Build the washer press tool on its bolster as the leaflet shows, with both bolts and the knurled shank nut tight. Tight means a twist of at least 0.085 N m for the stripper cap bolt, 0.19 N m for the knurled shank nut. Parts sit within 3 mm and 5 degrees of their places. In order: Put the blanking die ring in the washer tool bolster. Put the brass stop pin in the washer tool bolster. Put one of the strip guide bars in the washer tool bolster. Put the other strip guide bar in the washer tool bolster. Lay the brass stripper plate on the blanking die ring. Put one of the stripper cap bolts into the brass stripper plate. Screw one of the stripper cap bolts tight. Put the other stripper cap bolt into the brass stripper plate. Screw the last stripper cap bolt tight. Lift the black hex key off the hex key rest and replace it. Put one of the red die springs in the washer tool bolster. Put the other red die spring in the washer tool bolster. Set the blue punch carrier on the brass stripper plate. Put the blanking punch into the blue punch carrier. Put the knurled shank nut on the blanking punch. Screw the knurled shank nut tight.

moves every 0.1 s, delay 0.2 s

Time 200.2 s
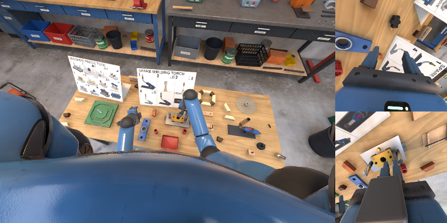C564 R529699344501600502591500458014e547646265 L445698346499577564481437575065e447646229

R536492498515522500527
R541491498517525501500
R544490498519527504500
R546489498521528505500
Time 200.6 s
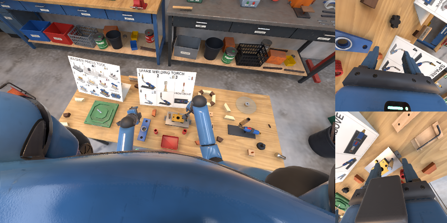C564 R543696343504597522574512434061e551649254 L445698346499577564481437575065e447646229

R547488498522527507500
R547488497521526509500
R545489497518525509500
R543490497515523509500
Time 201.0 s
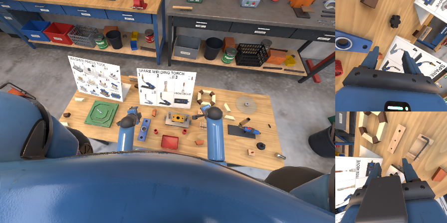C564 R566690342510585551534545418061e552650233 L445698346499577564481437575065e447646229

R538491496511521508500
R532493496507518507500
R524495497504514505500
R516497498502510503500
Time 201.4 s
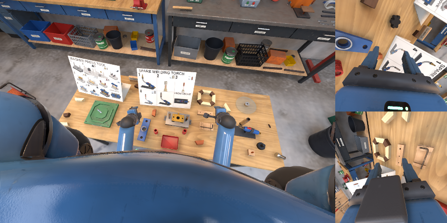C564 R583686340518577561501562422061e550649228 L445698346499577564481437575065e447646229

R508499499
R503500500500501500500
hold
hold
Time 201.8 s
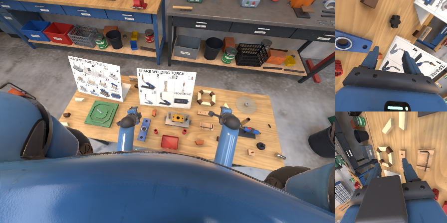C564 R588685339521577561492563423061e549649228 L445698346499577564481437575065e447646229

hold
B500504500
B500512500
R498499500 B500521500
R496498500500500500500 B500529500
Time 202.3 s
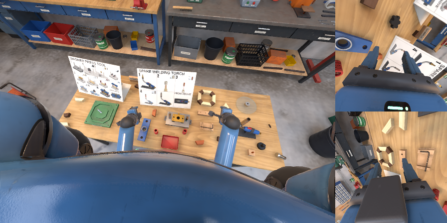C564 R587686339521577561492563423061e548649229 L444698346498577564481437575065e446646229

B500536500
B500543499
B499547499
B499550500
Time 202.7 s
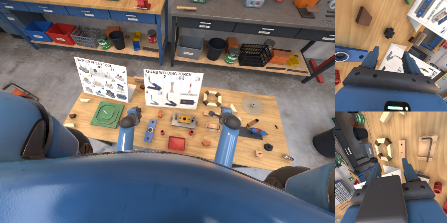C564 R587685339521577561492563423061e551649228 L445698346499577564481437575065e449646229

B500553500
B500554499
B500554500
B500552500
